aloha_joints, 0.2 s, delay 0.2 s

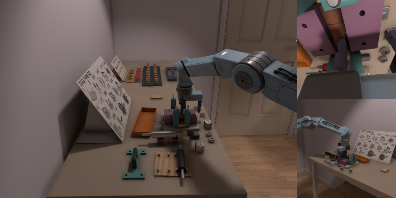R joints -4 72 -19 38 -5 83 3, 779 -24 72, 2 -1 -100, -57 -82 0, 64. Torso joints 580. Base. Camera 127 605 529, 76 -51 -41, -57 -82 -3
[-0.067, 1.257, -0.333, 0.671, -0.095, 1.450, 0.044, 0.89, 0.580, 0.000, 0.000, 0.000]

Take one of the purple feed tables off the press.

[-0.063, 1.280, -0.328, 0.659, -0.086, 1.437, 0.055, 0.89, 0.580, 0.000, 0.000, 0.000]
